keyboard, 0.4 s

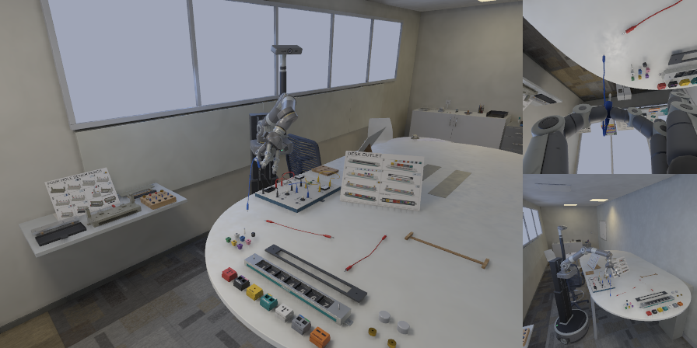R -18 501 1501, -52 79 -33, 47 -7 -88, 4, tips 0 -17 159, 30 106 172, 0 10 161, -30 95 177. Base. Camera 798, -1 35 94, 100 2 0

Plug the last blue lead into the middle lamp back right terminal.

> x4
